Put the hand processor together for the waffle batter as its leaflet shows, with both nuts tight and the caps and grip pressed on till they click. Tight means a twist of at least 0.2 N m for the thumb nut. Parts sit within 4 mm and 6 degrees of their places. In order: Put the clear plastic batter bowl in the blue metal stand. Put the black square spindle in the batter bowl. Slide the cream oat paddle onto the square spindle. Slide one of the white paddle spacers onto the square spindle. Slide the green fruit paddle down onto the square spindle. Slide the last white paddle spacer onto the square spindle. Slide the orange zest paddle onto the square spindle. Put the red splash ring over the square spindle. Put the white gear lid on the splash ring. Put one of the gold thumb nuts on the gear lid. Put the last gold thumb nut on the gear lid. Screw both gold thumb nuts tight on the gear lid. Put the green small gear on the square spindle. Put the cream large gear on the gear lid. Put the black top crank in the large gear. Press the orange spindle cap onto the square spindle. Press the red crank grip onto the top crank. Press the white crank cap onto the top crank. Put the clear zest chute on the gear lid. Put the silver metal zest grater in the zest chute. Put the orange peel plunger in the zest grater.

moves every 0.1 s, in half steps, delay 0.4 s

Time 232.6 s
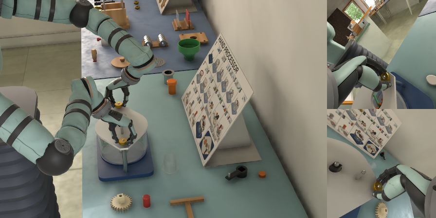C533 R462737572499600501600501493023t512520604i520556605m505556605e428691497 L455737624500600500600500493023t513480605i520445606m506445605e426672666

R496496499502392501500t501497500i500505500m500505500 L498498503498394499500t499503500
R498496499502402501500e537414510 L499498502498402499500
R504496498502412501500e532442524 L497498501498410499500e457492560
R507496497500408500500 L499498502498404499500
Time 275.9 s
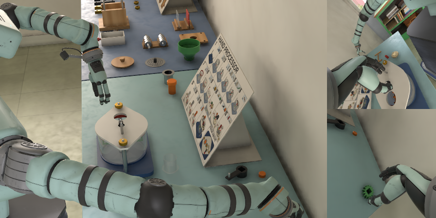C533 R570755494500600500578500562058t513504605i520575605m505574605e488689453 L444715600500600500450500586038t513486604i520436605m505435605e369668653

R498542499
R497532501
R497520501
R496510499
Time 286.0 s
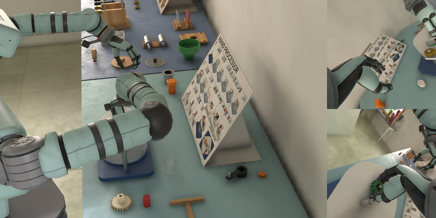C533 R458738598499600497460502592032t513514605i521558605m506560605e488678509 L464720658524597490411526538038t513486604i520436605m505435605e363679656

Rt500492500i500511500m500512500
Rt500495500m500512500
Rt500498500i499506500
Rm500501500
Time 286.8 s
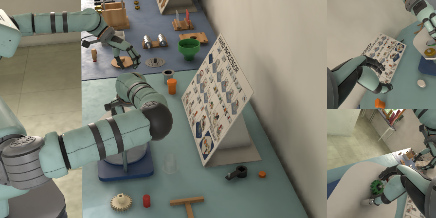C533 R458738598499600497460502592054t512506605i520571605m506575605e488678509 L464720658524597490411526538038t513486604i520436605m505435605e362679656

R499456497
R499446497
R498450499
R499462497
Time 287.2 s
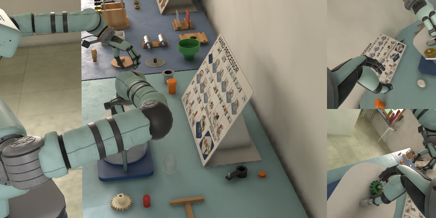C533 R458735598499600497460502592052t512506605i520572605m506572605e488676509 L464720658524597490411526538038t513486604i520436605m505435605e362679656

R499478497
hold
hold
hold
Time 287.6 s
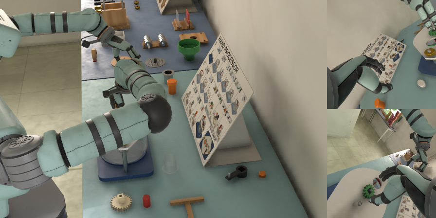C533 R458725598499600497460502592052t512506605i520572605m506572605e487671508 L464720658524597490411526538038t513486604i520436605m505435605e362679656

R500478483t500505500i500495500m500495500
R499458463
R500458432i500495500m500495500e510466439
R501468399t500504500i500496500m500496500
R502484376499502502500i500498500m500498500
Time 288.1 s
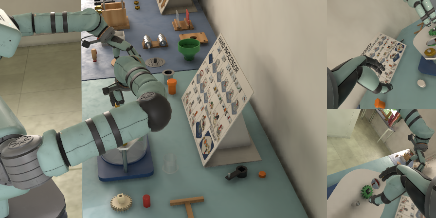C533 R458724598499600497460502592052t512507605i520572605m506572605e487670507 L464720658524597490411526538038t513486604i520436605m505435605e362679656

R504502365497506505500t500501500m500499500
R504522365494512513500t500502500i500499500m500498500
R504542372494518520500t501507499i500496500m500496499
R504568387494522523500t500501500i500499500m500501500
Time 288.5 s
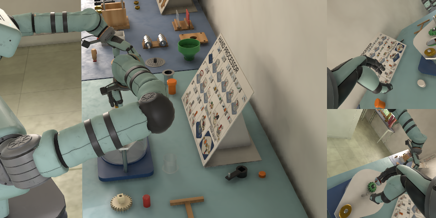C533 R458717581500600498461502592040t513512605i520565605m505565605e490664487 L464720658524597490411526538038t513486604i520436605m505435605e362679656

R503588403494522523500i500501500m500502500
R501598431495518518500e487542448
R501598460495514514500
R501580481499510509500
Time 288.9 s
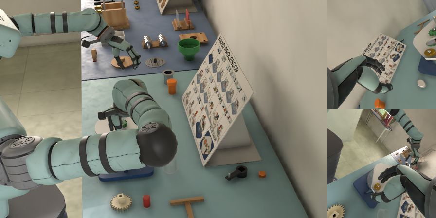C533 R459724553489599497471500596033t513516604i520563605m505562605e488669459 L464720658524597490411526538038t513486604i520436605m505435605e363679656

R498554492499506504500
R496526495499502502500
hold
R498498499
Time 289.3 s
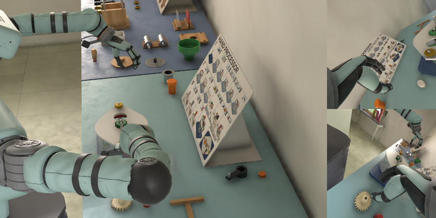C533 R460745540476597496484500599037t513514605i520565605m505565605e486678451 L464720658524597490411526538038t513486604i520436605m505435605e363680656

hold
hold
hold
hold
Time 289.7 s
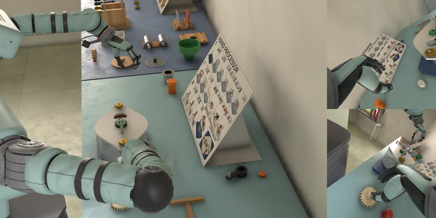C533 R460751539474597496485500599038t513514605i520565605m505565605e487680451 L464720658524597490411526538038t513486604i520436605m505435605e363680656

R499496502
hold
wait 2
R497512498500492500500
R498526496500482500500
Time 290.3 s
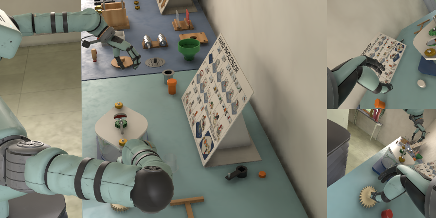C533 R460750539474597496485500599038t513514605i520565605m505565605e487680452 L464720658524597490411526538038t513486604i520436605m505435605e363680656

R499534497500476500500
R499536497500476500500
R497532498501484498500
R497526498
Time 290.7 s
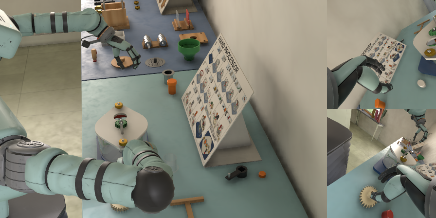C533 R460753539474597495481500598038t513514605i520565605m505565605e487681452 L464720658524597490411526538038t513486604i520436605m505435605e363680656

R498522499
R498518499
R499510497
hold
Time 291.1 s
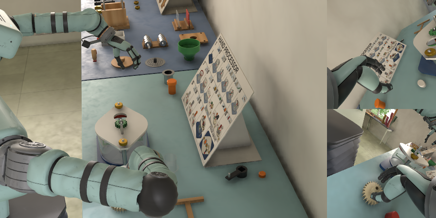C533 R460761539476597492467500594038t513514605i520565605m505565605e489688455 L464720658524597490411526538038t513486604i520436605m505435605e363680656

hold
hold
Rt500505500i500495500m500495500
hold
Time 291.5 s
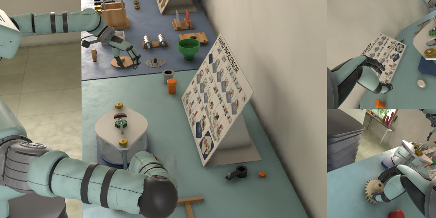C533 R460764539476597492467500594038t513514605i520565605m505565605e489690456 L464720658524597490411526538038t513486604i520436605m505435605e363680656

Rt500505500i500495500m500495500
Rt500505500i500495500m500495500
Rt500504500i500495500m500495500
Rt500504500i500495500m500495500
Rt500505500i500495500m500495500
Ri500495500m500495500
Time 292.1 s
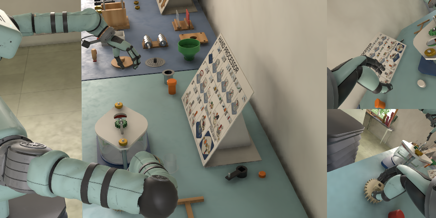C533 R460764539476597492467500594027t513519605i520559605m505560605e489690456 L464720658524597490411526538038t513486604i520436605m505435605e363680656

Rt500505500i500495500m500495500
Rt500503499i500499499m500499499
Rt501511497i499496499m500497498
Rt501517494i499493498m499494497
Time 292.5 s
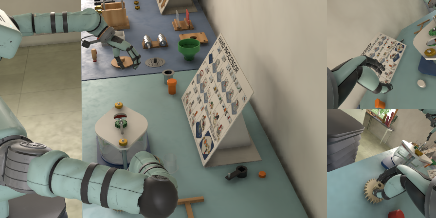C533 R460764539476597492467500594016t513524605i520553605m505554605e489690456 L464720658524597490411526538038t513486604i520436605m505435605e363680656

Rt502518494i499492497m499492497
Ri499490497m499491497
R498484499t502517494
R498464499
R497440501500502500500m500491496
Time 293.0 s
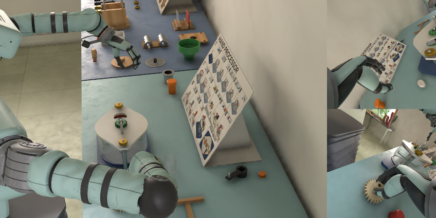C533 R460764539476597492467500594013t513527604i520552606m505553605e489690456 L464720658524597490411526538038t513486604i520436605m505435605e363680656

R496420502502504501500
R499404509503506502500e492446490
R500388524508510503500
R499386545512514503500
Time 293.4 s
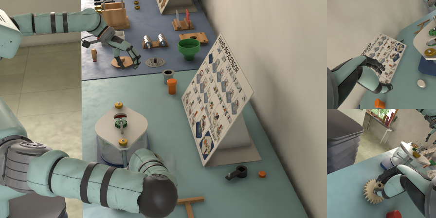C533 R460759539476597492468500595013t513526604i521552606m505552605e488686455 L464720658524597490411526538038t513486604i520436605m505435605e363680656

R499396569514518505500
R501414592514518505500
R501436609513516502500
R499456615509512501500e520482603
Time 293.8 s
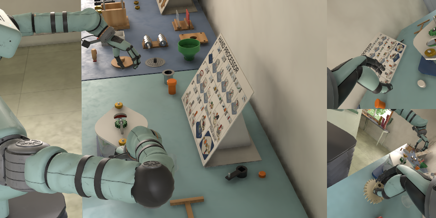C533 R460737543475597498474495596013t513526604i521551606m505552605e487674453 L464720658524597490411526538038t513486604i520436605m505435605e363679656

R498474610504506501500e514488608
R499484591
R498492567
R499496538
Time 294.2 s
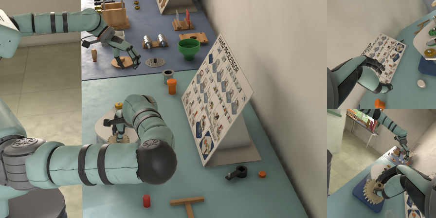C533 R460720565473596510486486598012t513526604i521551606m505552605e490669470 L464720658524597490411526538038t513486604i520436605m505435605e363679656

R501498513
R500500500
hold
hold
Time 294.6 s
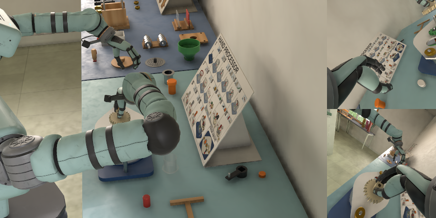C533 R460717584472596511487485598013t513526604i521551606m505552605e491669486 L464720658524597490411526538038t513486604i520436605m505435605e362679656

hold
hold
hold
hold
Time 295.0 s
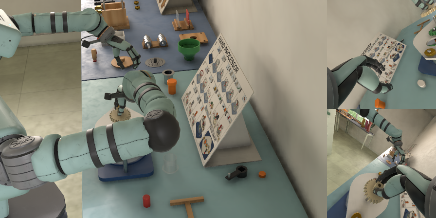C533 R460718585473596511488485598013t513526604i521551606m505552605e491669486 L464720658524597490411526538038t513486604i520436605m505435605e362679656

R499512494504506501500
R500526493507510500500
R499524494504506501500t503518494i497490496
R501514496
R502508494
R500506493
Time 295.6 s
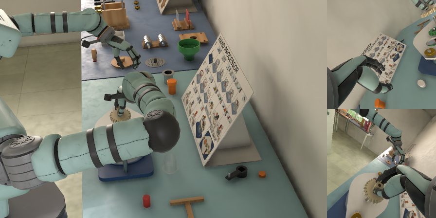C533 R460720584473595514491483598012t513526604i521551606m505552605e491670485 L464720658524597490411526538038t513486604i520436605m505435605e362679656

R499506494
R501506496
R499506497500500500500
R495504497
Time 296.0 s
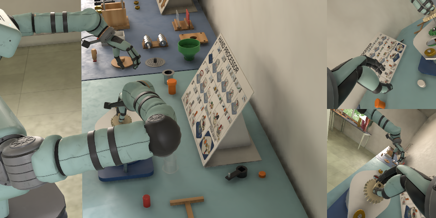C533 R461723584473595516492482598012t514526605i519551605m505551605e492671484 L464720658524597490411526538038t513486604i520436605m505435605e362679656

hold
R494498494t501518494i499491497m500493498 L498494496500500500500
R496500495
R498500499496500499500
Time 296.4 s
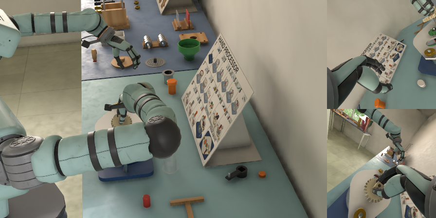C533 R461725584473595516492481598013t514526605i519551605m505551605e492672484 L464720658524597490411526538038t513486604i520436605m505435605e363679656

R501500503488500499500
R499502504484500499500
R497502505482500498500
R497500505482500498500m499491496
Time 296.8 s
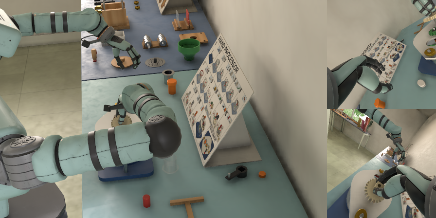C533 R460725584473595516492481598013t513526605i519551605m506552605e492672484 L463720658524597490411526538038t513486604i520436605m505435605e362679656

R497500501489500498500
hold
hold
R499496497500500500500
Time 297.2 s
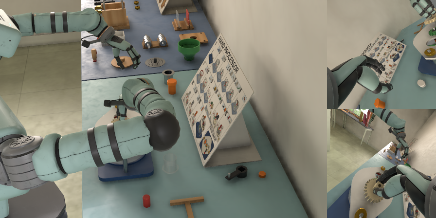C533 R460726585474596504492494599013t513526605i519551605m506552606e491669491 L464720658524597490411526538038t513486604i520436605m505435605e363679656

hold
R498504496498496499500
R497516498497486498500
R497520501497486498500
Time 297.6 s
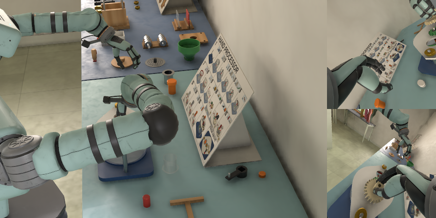C533 R460726585475597501492497600013t513526605i519551605m506552605e491669492 L464720658524597490411526538038t513486604i520436605m505435605e362679656

R498514499
R498504496500502500500
R498500496500508500500
R498498496500508500500e498490503
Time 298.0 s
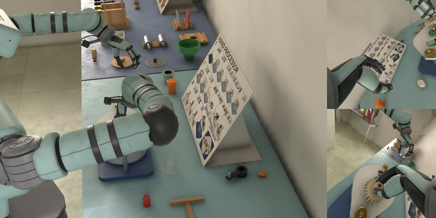C533 R460729586476597498486499599013t513526605i519551605m506552605e491672494 L463720658524597490411526537038t513486604i520436605m505435605e362679656

R498498496500508500500e498488499
R498498496500508500500e498492503
R498498496500508500500
R498498496500508500500
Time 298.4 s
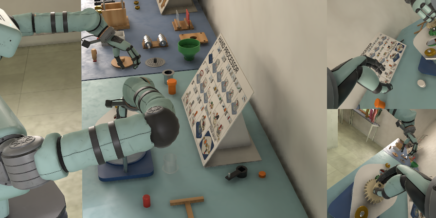C533 R460731586476597498488499599013t513526605i519551605m506552605e491671494 L464720658524597490411526538038t513486604i520436605m505435605e362679656

R498498496500508500500
R498498496
R498500496500496500500
R499502497500492500500
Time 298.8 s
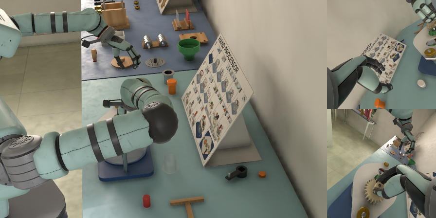C533 R460731586475597499494499600013t513526605i519551605m506552605e490668494 L464720658524597490411526538038t513486604i520436605m505435605e362679656

R499502497500492500500
R498504496500492500500
R498508496500494500500
R498508496
